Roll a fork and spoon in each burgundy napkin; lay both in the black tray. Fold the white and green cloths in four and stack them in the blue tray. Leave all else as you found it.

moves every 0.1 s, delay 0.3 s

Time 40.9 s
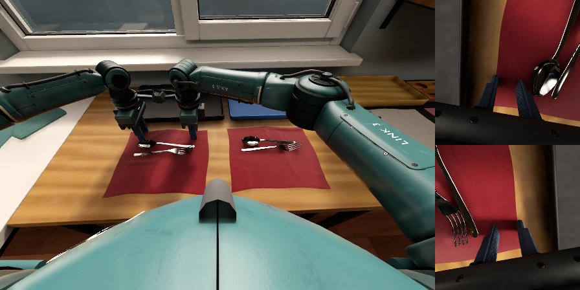C552 R478606349500600500498500600030e544546313 L433607348499600500503500400030e385545290 E500552

hold
R500504500
hold
R500503500
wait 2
R500503500500500500492 L499503500500500499492
hold
R501504500500500499492 L500504500499500500492
R501503500500500499492
R501503500499500500492 L500504499499500500493
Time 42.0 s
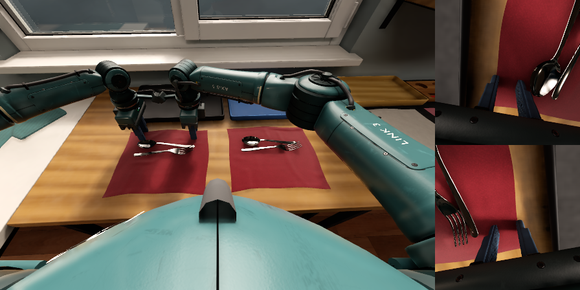C552 R477606349499600500498500600022e544546313 L432607348500600501503501400022e385545289 E500552

R501504500499500500494
R501504500500500500496 L500503499499500500496
R500503500500500499497
L499504499500500500497
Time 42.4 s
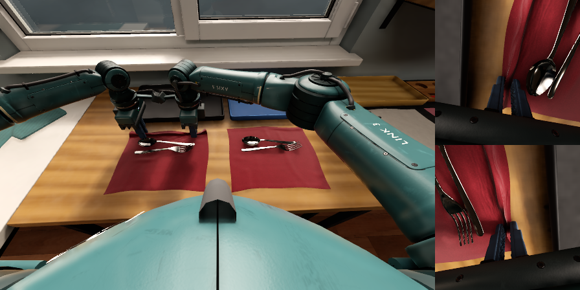C552 R478606349499600500498500600007e544546313 L433607348500600500503500400010e385545290 E500552

R500504500500500500497
hold
R501503500
L499504500499500500497
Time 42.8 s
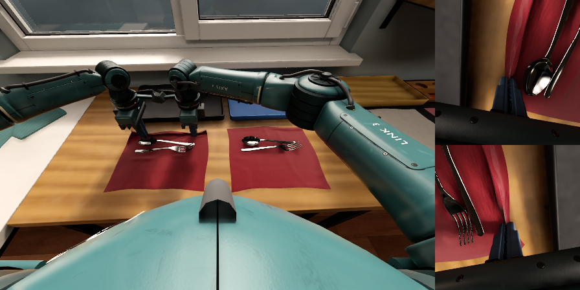C552 R477606349500600500498500600002e544546313 L433607348500600501503501400002e385545290 E500552

hold
hold
R500504500
hold
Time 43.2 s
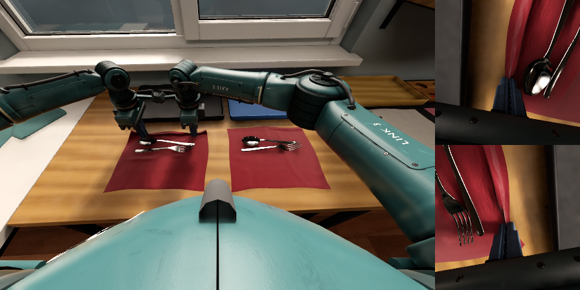C552 R478606349499600501498499600002e544546313 L433607348500600501503500400002e385545290 E500552

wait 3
R501503500
hold
hold
R500504500
hold
hold
R500501500 L499501499500500500500
R501497499501500499500 L499497499501500500500
R501492499504500500500 L499492499503500500500
R501489498505500500500 L500487498505500500500
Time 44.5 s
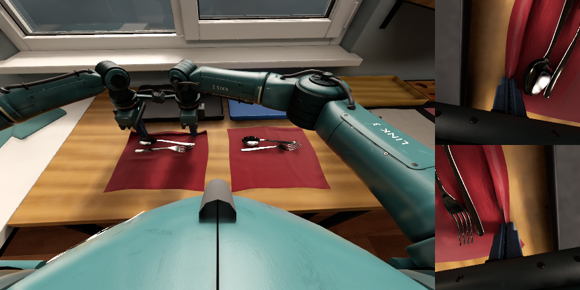C552 R477606348499600500498499600002e544546313 L433606347500600501503501400002e385545289 E500552

R500490496506500500500 L500488496506500500500
R500492495507500500500 L499491495506500501500
R500493495507500500500 L500493494506500500500
R501494494506500500500 L500494494507500500500
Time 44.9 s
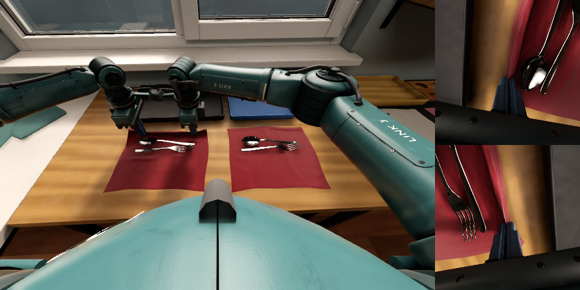C552 R478602347500600508497492600002e547543313 L433602346500600507503507400002e382543286 E500552

R500494493506500500500 L499495494507500500500
R500495493507500500500 L500496493507500500500
R500497493507500500500 L500497493507500500500
R500499493507500500500 L500499492507500500500
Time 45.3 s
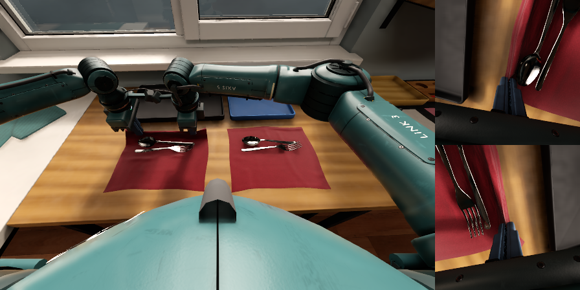C552 R478599345499598518497482598002e550541314 L433599344500598518503518402002e378542282 E500552

R500500492507500500500 L500500492507500500500
R500500492507500500500 L500500492507500500500
R500500492507500500500 L500500492507500500500
R501500492507500500500 L500500492507500500500
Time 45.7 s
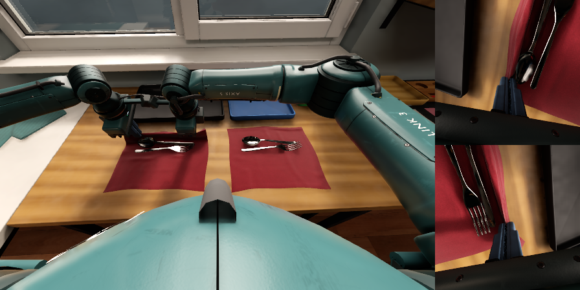C552 R478598341499596528497472596002e552539314 L433598340500596528503528404002e375542277 E500552

R500500493506500500500 L499500492506500500500
R500500494505500500500 L500500494505500500500
R500500496504500499500 L500500496504500500500
R500500497503500499500 L500500497503500500500
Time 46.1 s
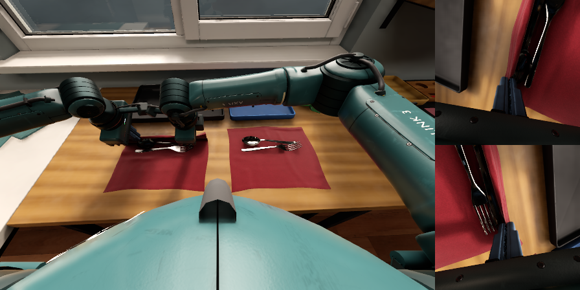C552 R478598338499592538498462592002e553538314 L433598337500592538502538408002e372542271 E500552

L500500498
L500500499
hold
hold
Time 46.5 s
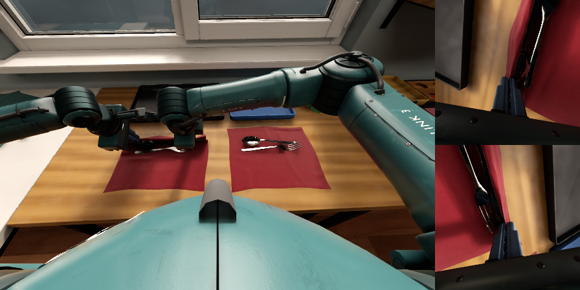C552 R478598336500591542497458591002e552538314 L433598335500591542503542409002e371542269 E500552

hold
R501500498501500500500 L500501498501500500500
R501501496502500500500 L500501496502500500500
R500502493504500500500 L500501493504500500500
R500502491505500500500 L499502491505500500500
R500502490505500500500 L499502491505500500500
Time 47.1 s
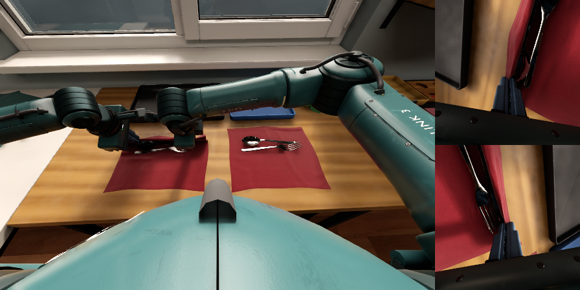C552 R478598336500590543497457590002e552538314 L433598335500590543503543410002e371543268 E500552

R500502491504500500500 L500502491504500500500
R500504491504500500500 L500504491504500500500
R500506490505500500500 L500506490505500500500
R500507490505500500500 L499507490505500500500
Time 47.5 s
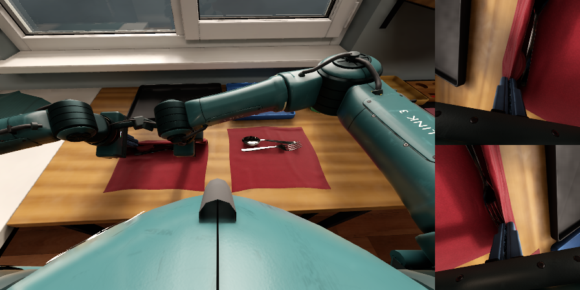C552 R478599332500587549497451587002e551538314 L433599331500587549503549413002e369543264 E500552

R500507491504500500500 L500507491504500500500
R500507492503500500500 L500506493503499500500
R500505494502500500500 L500505495502500500500
R500504497 L500503497
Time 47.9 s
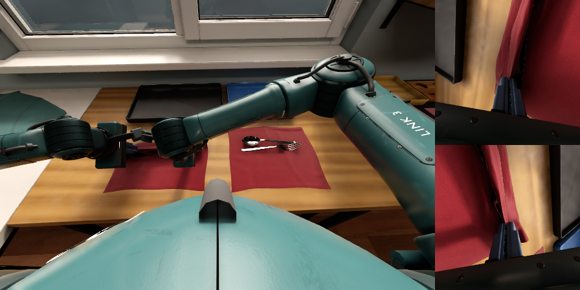C552 R478602328500583555497445583002e549539314 L433602327500584555502555417002e368544260 E500552

hold
hold
hold
R500500499499500500520 L500498499500500500520
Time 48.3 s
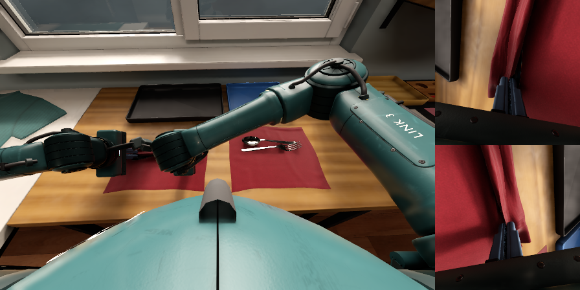C552 R478603326500581558497442581002e548540314 L433603325500582557502557418002e367544259 E500552

R500496499 L500496499
R500494498 L500495498
R500495498 L500496498
hold
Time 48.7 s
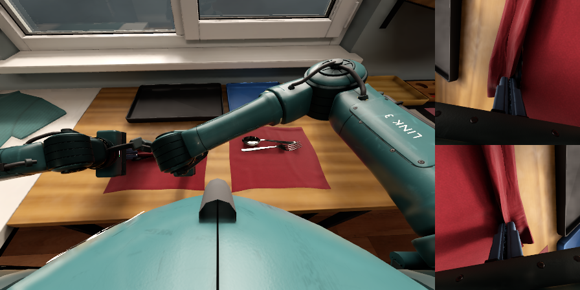C552 R478603325500582557497443582011e548540314 L433603324500582557502557418010e367544258 E500552

hold
hold
R500501497499500500508 L500500496499500500508
R500501492497500500500 L500500491497500500500
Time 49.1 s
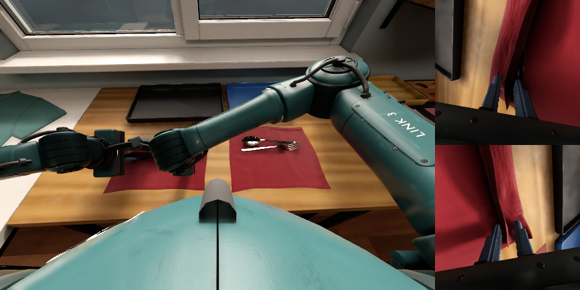C552 R478601325500582557497443582022e548539314 L433601324500582557502557418022e367543258 E500552

R500501486495500500500 L500501487495500500500
R500502483493500500500 L500502484493500500500
R500501482492500500500 L500501482492500500500
R500500483491500500500 L499500483491500500500
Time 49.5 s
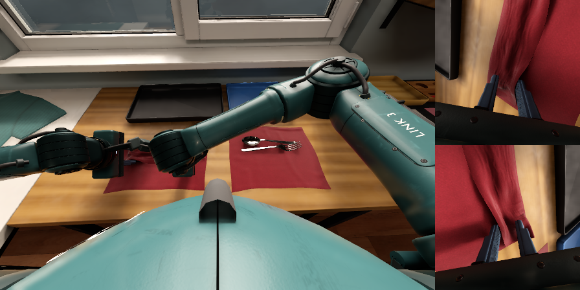C552 R478602323500584555497445584030e548540314 L433602321500584555502555416030e367543257 E500552

R500498486490500500500 L500498486490500500500
R501497489490500500500 L500497489490500501500
R500497491490500500500 L500496491490500501500
R500497491490500499500 L500496491490500500500
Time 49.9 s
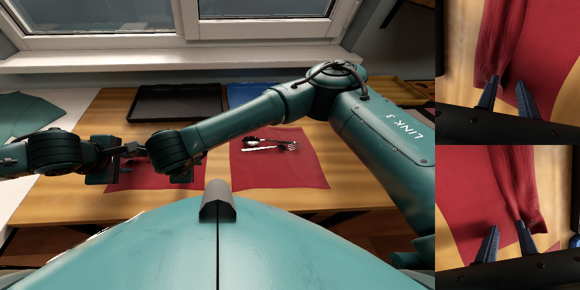C552 R478602315499590544497456590030e549541314 L432602314500590543503543410030e366542256 E500552

R500496491490500499500 L500496491490500500500
R500496491491500500500 L500497490491500500500
R500496492491501500500 L500497491491500500500
R500497492490500500500 L500497492490500500500e501494507
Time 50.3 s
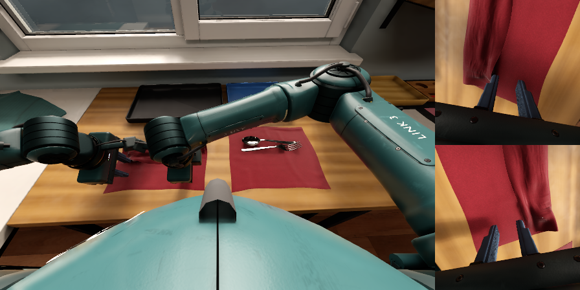C552 R478600310500596529497471596030e550542314 L432600310500596529503529404030e367541258 E500552

R500499492490500500500 L500498492490500500500e503496508
R500499492491500500500 L500499493491500500500
R500500493492500500500 L500500493491500500500
R500500495493500500500 L500500494492500500500
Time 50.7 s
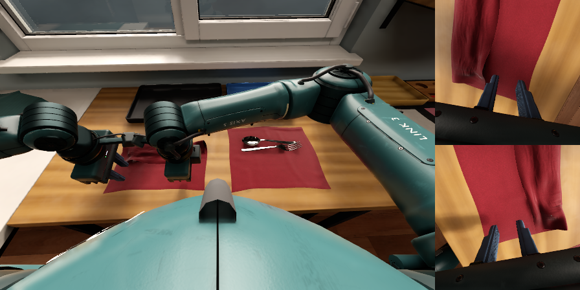C552 R478599307500599515497485599030e551543314 L433599306500599515503515401030e368540261 E500552

R500500496494500500500 L500500496494500500500
R500500497496500500500 L500500497496500500500
R501500499498500500500
hold
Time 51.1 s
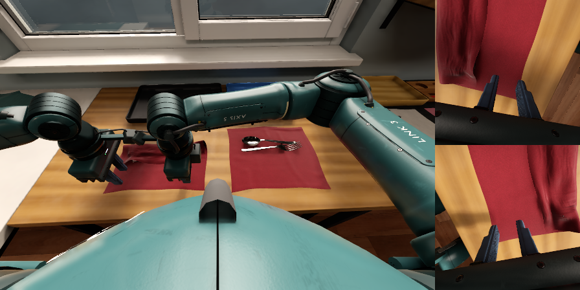C552 R478599304500600503497497600030e552545314 L433599303500600502503502400030e368540263 E500552

R500500500
hold
hold
hold
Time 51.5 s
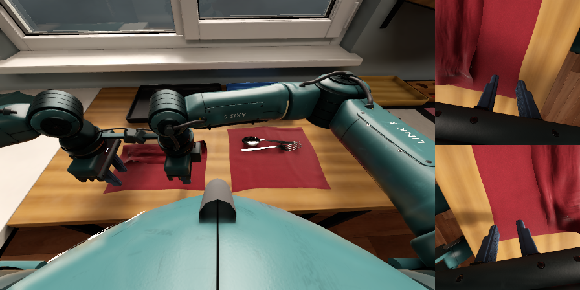C552 R478599303500600500497500600030e552546314 L433599302500600500503500400030e368540263 E500552

R500504499 L500504499
R500508498 L500509498
R500510497 L500511498
R500510497 L500510498
R500510497 L500510498
R500509498 L500509497
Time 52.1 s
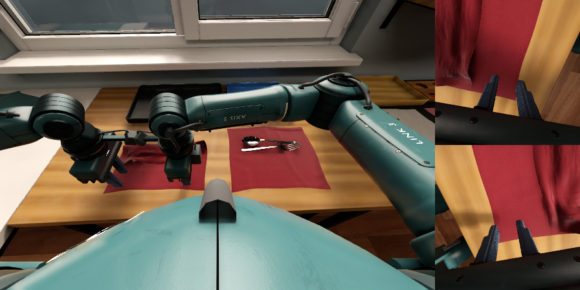C552 R478601303500600500497500600030e552547313 L433601302500600500503500400030e368541263 E500552

R500505499 L500505498
L500502500
hold
L500500500
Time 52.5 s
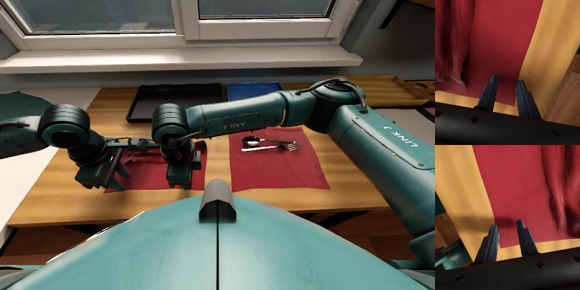C552 R478605302500600500497500600030e552549313 L433605301500600500503500400030e368542263 E500552

R500500500 L500500500
R500504500 L500504500
R500508500 L500507500
R500507500 L500506500
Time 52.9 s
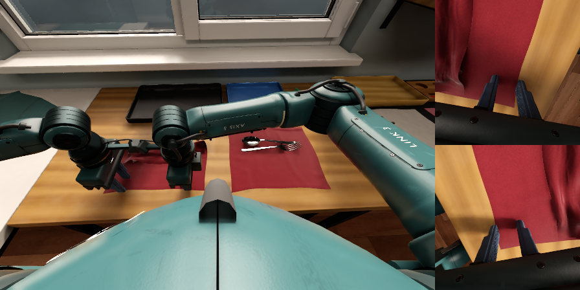C552 R478605302500600500497500600030e552549313 L433605301500600500503500400030e368542263 E500552

R500505500 L500505500
L500504500
R500504500 L500503500
hold
